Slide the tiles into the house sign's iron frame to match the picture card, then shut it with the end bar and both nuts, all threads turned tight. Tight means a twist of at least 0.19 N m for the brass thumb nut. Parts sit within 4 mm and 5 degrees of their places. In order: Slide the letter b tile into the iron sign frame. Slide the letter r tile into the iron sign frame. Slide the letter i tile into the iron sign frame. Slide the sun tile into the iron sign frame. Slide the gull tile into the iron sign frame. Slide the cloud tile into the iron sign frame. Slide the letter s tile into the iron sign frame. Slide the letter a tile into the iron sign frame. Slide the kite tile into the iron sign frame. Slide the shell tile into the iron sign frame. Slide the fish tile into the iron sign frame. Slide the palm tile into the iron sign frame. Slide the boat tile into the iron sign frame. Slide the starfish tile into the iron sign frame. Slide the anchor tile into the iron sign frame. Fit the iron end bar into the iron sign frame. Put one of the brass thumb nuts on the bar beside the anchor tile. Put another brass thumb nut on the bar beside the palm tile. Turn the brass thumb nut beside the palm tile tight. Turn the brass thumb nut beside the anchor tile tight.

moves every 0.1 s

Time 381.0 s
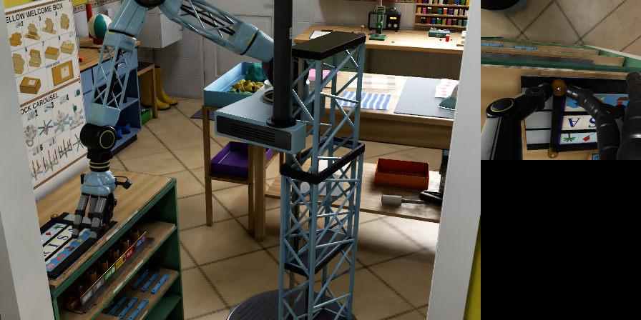C523 R387734667496599490465489407016t500476675i530605671m500516677r470605672e427564716

R504502501501530500500i500494503r500496502
R505502500501527500500r500494503
R505502500500522500500r500493504
R504502500500514499500i500496502
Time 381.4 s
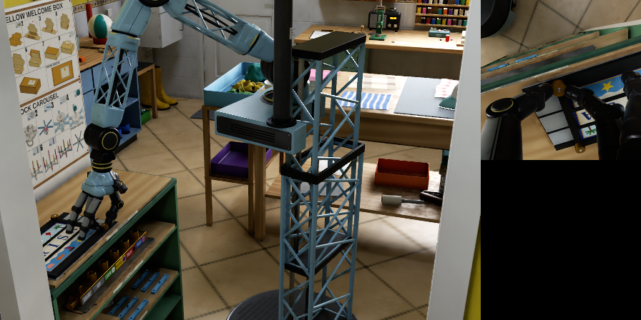C523 R388734667492599491436488424017t500476675i530601674m500516677r470599674e431561706

Ri500495502r500496502
hold
hold
R503502500501510500500i500498501r500498500
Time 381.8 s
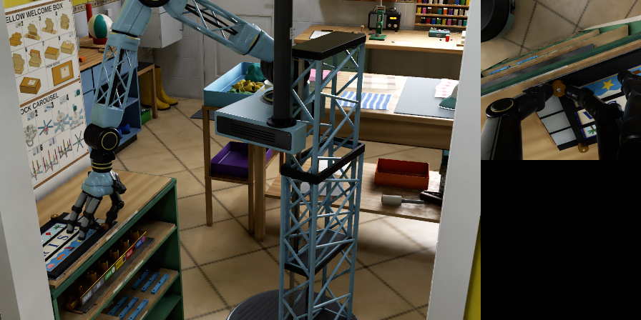C523 R388734667493599492433489426017t500476675i530596676m500516677r470597676e432561706

R503502500501518500500
R503502500500515500500
hold
hold
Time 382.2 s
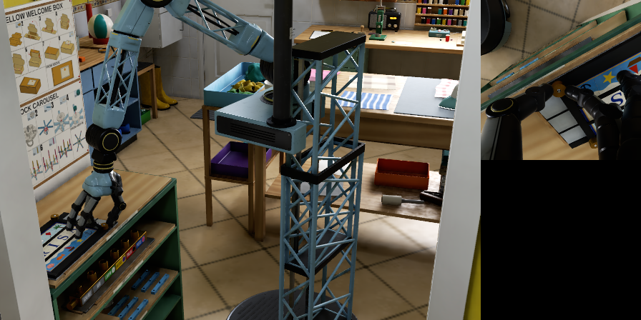C523 R388734666491599493423489437017t500476675i530595676m500516677r470595676e434560701

hold
hold
hold
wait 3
R502502500501511499500
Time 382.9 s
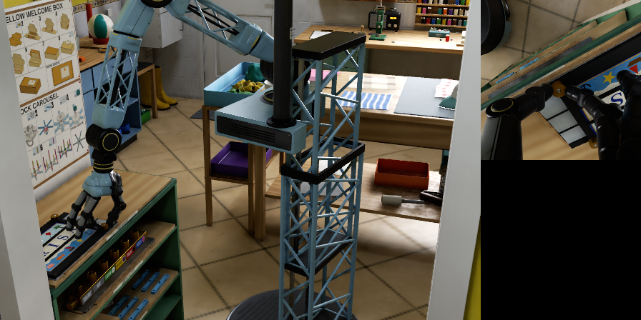C523 R388734666491599493423489437017t500476675i530595676m500516677r470595676e434560701

R502502500500519499500
R502502500500515500500
R502502501500507500500
hold
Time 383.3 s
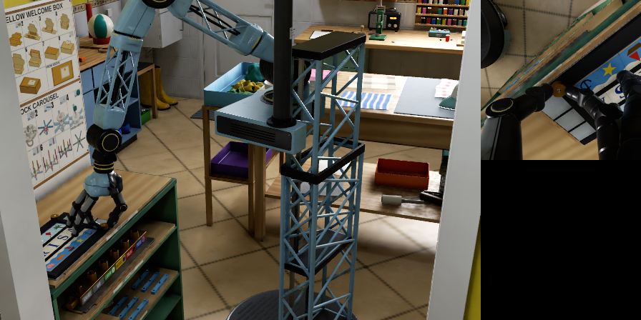C523 R388734667490599495413489452018t500476675i530595676m500517678r470595676e436560697

hold
Rt500510497m500482493
Rt500501500m500499500
Rt500499500m500501500
hold
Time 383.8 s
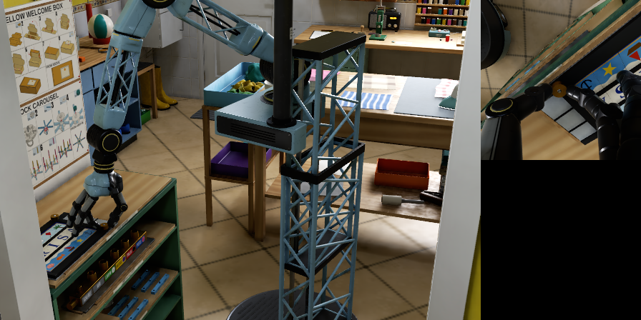C523 R388734666490599495413489452021t500474675i530595676m500519678r470595676e436560696

Rt500499500
Rt500499500m500501500
Rt500495499m500504500
hold
Rt500496500m500504501
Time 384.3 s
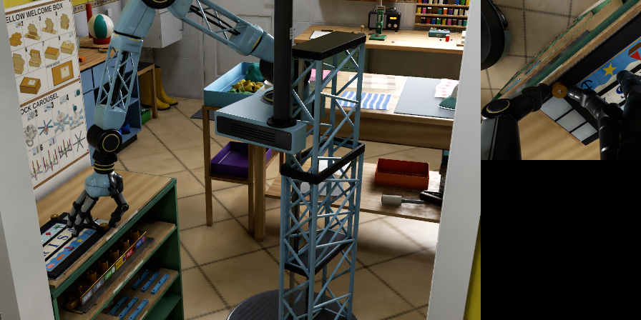C523 R389734666490599495413489453027t500470674i530595676m500521677r470595676e436560696

Rt500499500m500504501
R500499501t500502500
R500495501t500503500
R500489500t500503500i500504498r500504498
R501483500t500502501i500516491m500503500r500515492
